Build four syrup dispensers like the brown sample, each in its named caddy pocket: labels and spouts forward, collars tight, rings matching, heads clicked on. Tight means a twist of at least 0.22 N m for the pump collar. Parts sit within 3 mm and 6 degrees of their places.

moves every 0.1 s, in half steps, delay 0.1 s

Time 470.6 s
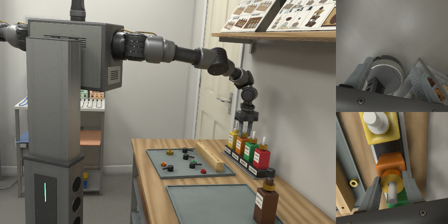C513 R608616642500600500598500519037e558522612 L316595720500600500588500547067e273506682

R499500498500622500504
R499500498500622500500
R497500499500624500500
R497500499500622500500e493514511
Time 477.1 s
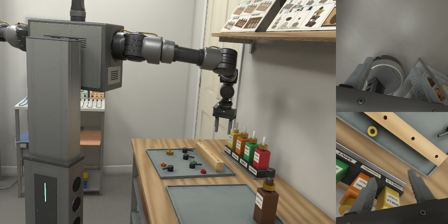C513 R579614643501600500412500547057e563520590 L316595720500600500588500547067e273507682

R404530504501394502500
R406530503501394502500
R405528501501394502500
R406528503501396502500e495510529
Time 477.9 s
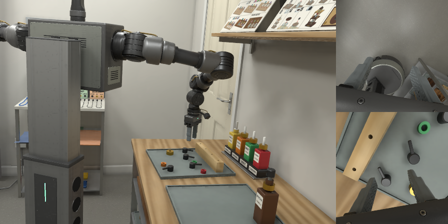C513 R538627644500600500458500409057e561525598 L316595720500600500588500547067e273507682

R408528502500396500500
R418524501498406501500
R435518501498426501500
R460512501501454502500e487508530
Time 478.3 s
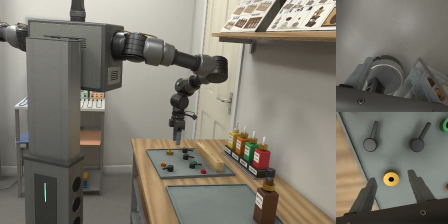C513 R519633644500600500530500405057e557531609 L316595720500600500588500547067e273507682

R481506500501480502500
hold
R500500500500500500500
hold
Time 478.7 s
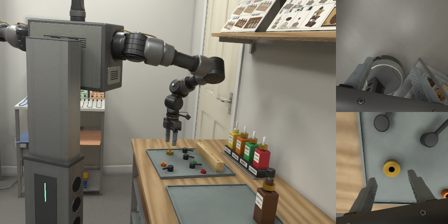C513 R514634645500600500550500413057e555532613 L316595720500600500588500547067e273507682

R500512500
R500534500
R500550500
R502552499
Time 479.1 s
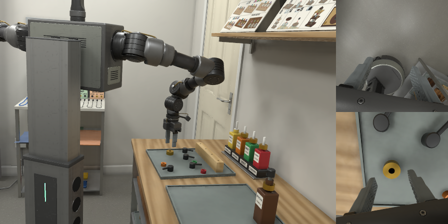C513 R513637645500600500550500413057e555534614 L316595720500600500588500547067e273507682

R502546499
R500536500
R500522500
hold
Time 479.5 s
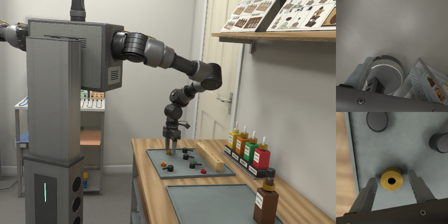C513 R514647645500600500550500413057e553540614 L316595720500600500588500547067e273507682

hold
hold
R500500500500500500460
R500500500500500500460
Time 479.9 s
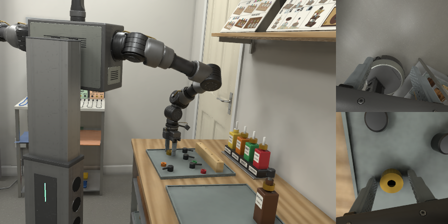C513 R514648645500600500549500413057e553541614 L316595720500600500588500547067e273507682

R500500500500500500460
R499500498500500500462
hold
hold
hold
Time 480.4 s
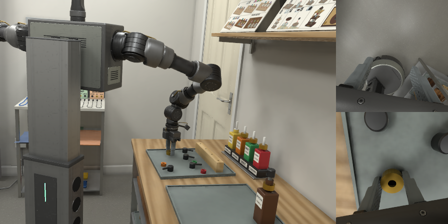C513 R514648645500600500550500413037e553541614 L316595720500600500588500547067e273507682

hold
R511470502500494500500
R528440507500484500500
R560432515500464500500
R591440519500448500500
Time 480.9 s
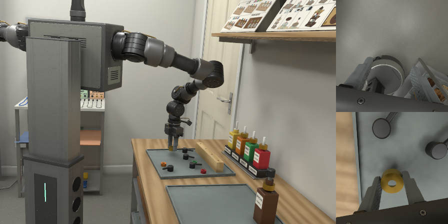C513 R516642645500600500554500416037e555537612 L316595720500600500588500547067e273507682

R607444522500438500500
R612442525500436500500e519444468
R612444523500436500500e514448474
R610444525500436500500
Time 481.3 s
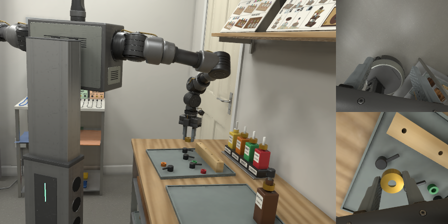C513 R540628650500600500586500449037e559525605 L316595720500600500588500547067e273507682

R610444524499436498500
R610442524499436498500
R610444524500436500500
R610444524500434500500
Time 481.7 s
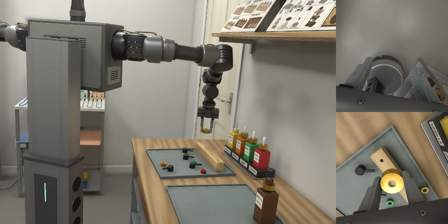C513 R563617655500600500600500493037e561517602 L316595720500600500588500547067e273507682

R610444524499434498500
R610444524499436498500
R608444526499436498500
R603448524499438498500
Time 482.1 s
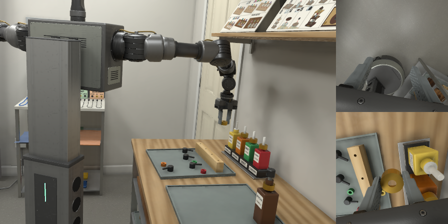C513 R586605660499600500592501538037e559512609 L316595720500600500588500547067e273507682

R587456519499448498500e462492591
R564468514501462497500e464510578
R535482509501478497500e476514546
R511496502e491510518
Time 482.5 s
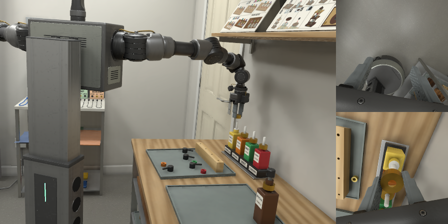C513 R602596664500600500575500566037e552511626 L316595720500600500588500547067e273506682

R502500499e499502503
Re500500500
hold
R498504501
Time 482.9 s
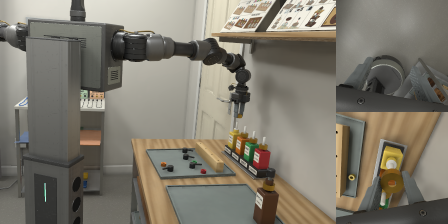C513 R602596664500600500574500567037e551512629 L316595720500600500588500547067e273507682

R498526501
R497550499
R499554498
R502546499
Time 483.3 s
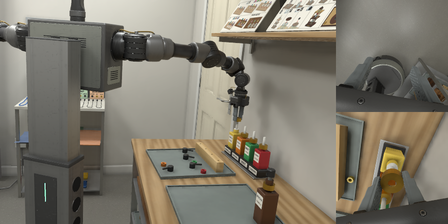C513 R602601664500600500574500567037e550515629 L316595720500600500588500547067e273507682

R500544500500500500500
R500546500
R500540500
R500530500
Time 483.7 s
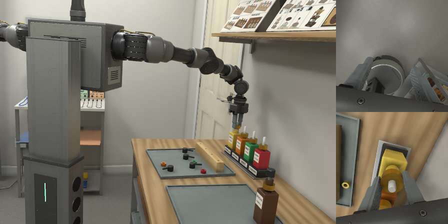C513 R602612664500600500574500567037e548523631 L316595720500600500588500547067e273507682

R500516500
hold
hold
hold
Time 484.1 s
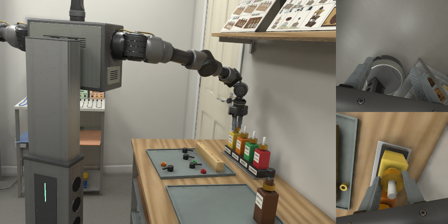C513 R602614664500600500574500567037e547526632 L315595720500600500588500547067e273507682

R502508499500548500500
R502508499500598500500
R500508500500622500500
R500508500500624500500e491516511
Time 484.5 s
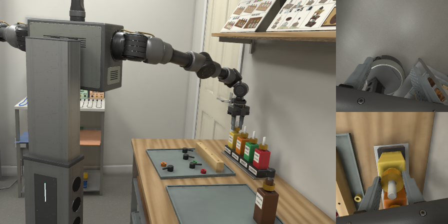C513 R602614664500600500596500529037e546529634 L315595720500600500588500547067e273507682

R500508500500624500500e496508501
R501508497501624502500e501504497
R499508498501624502500e499506496
R499508498500626500500e501500497
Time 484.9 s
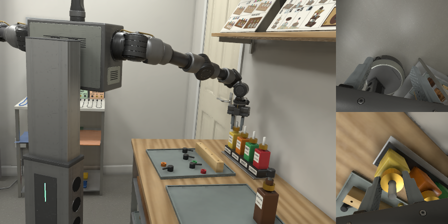C513 R602614664500600500584500446037e544531635 L316595720500600500588500547067e273507682

R500508500500624500500e500502500
R500508500501622502500e501502497
R500508500501624502500e500504500
R500508500501624502500e499506503
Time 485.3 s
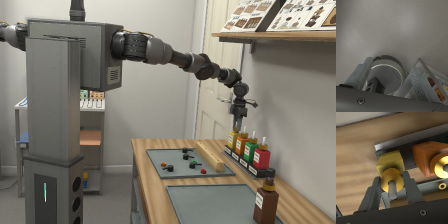C513 R602614664500600500511500401037e545531635 L315595720500600500588500547067e273507682

R498508501500624500500e500502500
R498508501500624500500e500502500
R500508500501626502500e503500497
R500508500501624502500e500504500
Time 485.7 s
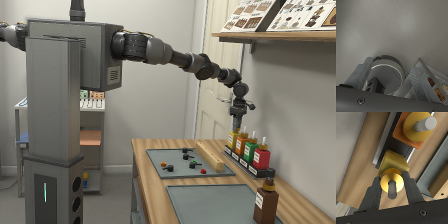C513 R602615664501600500430500428037e544531635 L315595720500600500588500547067e273507682

R500508500500624500500e501502502
R500508500500624500500e499504498
R500508500500624500500e498506501
R501508502500624500500e498504501
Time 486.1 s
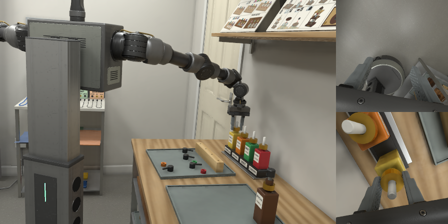C513 R602615664500600500400500497037e545531635 L315595720500600500588500547067e273507682

R501508502500624500500e500502500
R500508500500624500500e501502502
R502508499500626500500e498506501
R502508499500616500510e501502497
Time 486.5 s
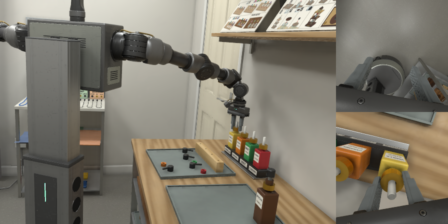C513 R602615664500600500443500582037e544531635 L315595720500600500588500547067e273507682

R502508499500574500509e503498497
R502506499500530500500
R502506499
R500502500500494500500
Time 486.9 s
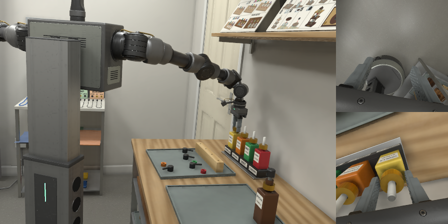C513 R602616664500600500484500599046e545531634 L316595720500600500588500547067e273506682

R500498500500452500500
R500496500500406500500
R499498498500380500500
R500500500500378500500e514476485
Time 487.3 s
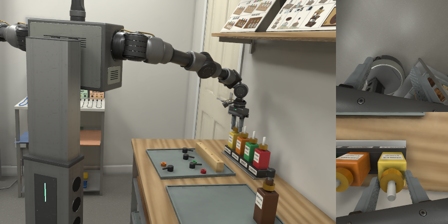C513 R602615664500600500443500582046e546529633 L316595720500600500588500547067e273506682

R500500500500378500500e504492494
R500500500500378500500e500502500
R500498500500378500500e500502500
R500500500500378500500e500502500
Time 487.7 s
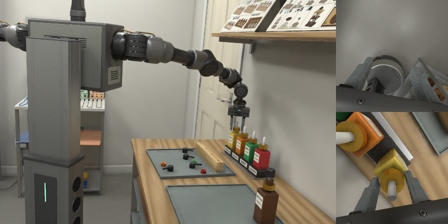C513 R602616664500600500400500508046e548526631 L316595720500600500588500547067e273507682

R500500500500378500500e500500500
R500500500500378500500e498502501
R500500500500378500500e498502501
R500500500500378500500e500500500
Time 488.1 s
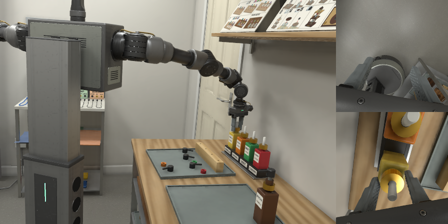C513 R602615664500600500430500428046e548526631 L316595720500600500588500547067e273507682

R500500500500376500500e501498497
R500498500500378500500e504494499
R500498500500376500500e500498500
R499498498500378500500e498502501
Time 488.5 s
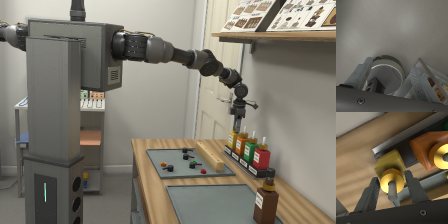C513 R602615664500600500511500401046e548525631 L316595720500600500588500547067e273507682

R499500498500376500500e498504501
R500500500500378500500e500500500
R500500500500378500500e500500500
R500500500500378500500e498502501
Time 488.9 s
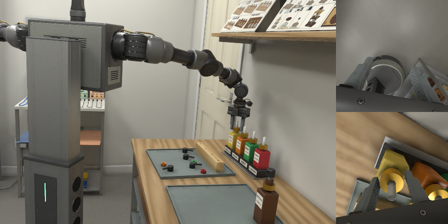C513 R602615664500600500584500445046e548526631 L316595720500600500588500547067e273507682

R500500500500376500500e498502501
R500500500500384500460e500500500
R500500500500426500460
R500498500500472500460
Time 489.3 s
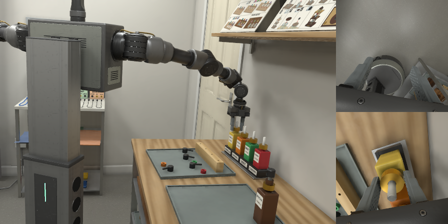C513 R602615664500600500597500525037e548526631 L316595720500600500588500547067e273507682

R500498500500494500490
R500498500500500500490
R500498500500502500490
hold
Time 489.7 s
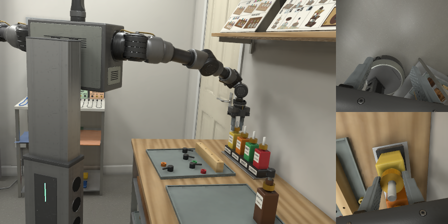C513 R602615664500600500595500530037e548525631 L316595720500600500588500547067e273507682

R499500498
hold
hold
hold
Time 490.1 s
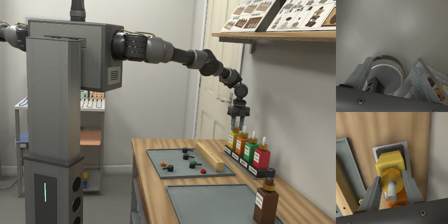C513 R602615664500600500595500530037e548525631 L316595720500600500588500547067e273507682

R500498500500548500500
R500498500500598500500e478536522
R498500501500620500500
R498502501500622500500e483526512
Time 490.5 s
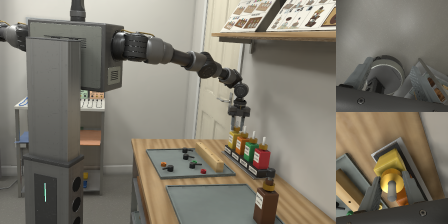C513 R602615664500600500599500486037e546528633 L316595720500600500588500547067e273507682

R498500501500622500500e497504503
R500500500500622500500e500500500
R500500500500622500500e499502503
R500500500500622500500e500500500
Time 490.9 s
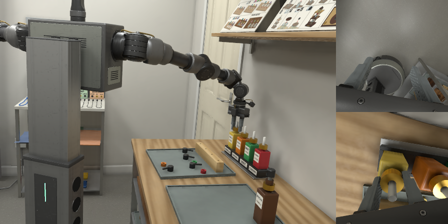C513 R602615664500600500553500415037e544531635 L316595720500600500588500547067e273507682

R500500500500624500500e502498499
R500500500500624500500e498504501
R500500500500624500500e500500500
R500500500500624500500e503496497
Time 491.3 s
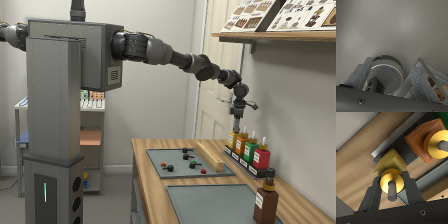C513 R602616664500600500468500405037e544532635 L316595720500600500588500547067e273507682

R500500500500624500500e501498497
R499500498500622500500e499502503
R500500500500622500500e498502501
R500500500500624500500e500500500
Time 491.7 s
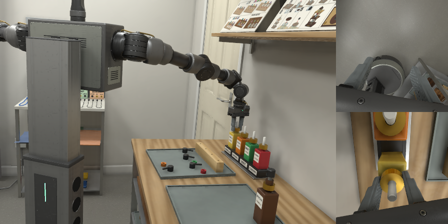C513 R602616664500600500411500455037e544532635 L316595720500600500588500547067e273507682

R500500500500624500500e499502503
R499500498500622500500e500500500
R499500498500624500500e502498499
R500500500500624500500e500500500
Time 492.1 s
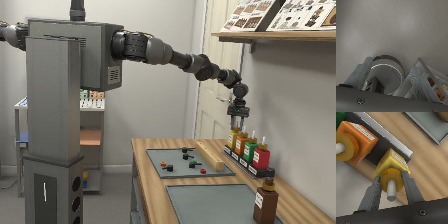C513 R602616664500600500414500550037e544532635 L316595720500600500588500547067e273507682

R500500500500622500500e499502503
R500498500500614500510e500498500
R499498498500574500509
R499500498500530500500
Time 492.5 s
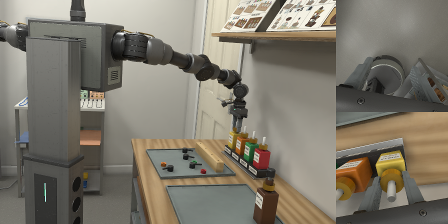C513 R602616664500600500479500598037e544532635 L316595720500600500588500547067e273507682

hold
R500500500500492500500e504494494
R501498502500450500500e514478487
R500498500500406500500
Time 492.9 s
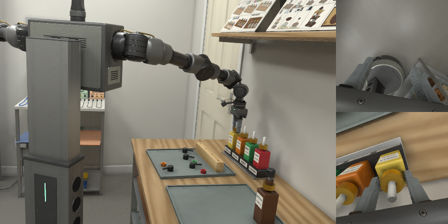C513 R602616664500600500479500598046e544532635 L316595720500600500588500547067e273507682

R500500500501382502500
R499500498500378500500e511482488
R498500501500376500500e503494497
R500500500500376500500e502498499
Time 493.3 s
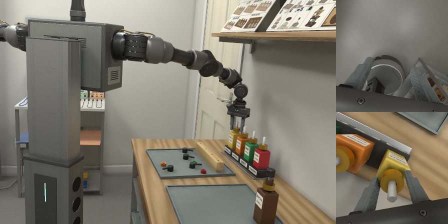C513 R602616664500600500414500551046e548526631 L316595720500600500588500547067e273507682

R500500500500376500500e500502500
R500498500500378500500e500500500
R500500500500376500500e499502503
R500500500500378500500e499502503
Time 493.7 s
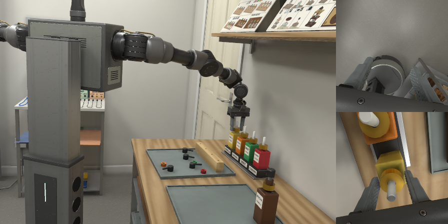C513 R602616664500600500407500464046e548526631 L316595720500600500588500547067e273507682

R500500500500378500500e498502501
R500500500500378500500e502498499
R500500500500378500500e501496497
R500500500500378500500e503496501
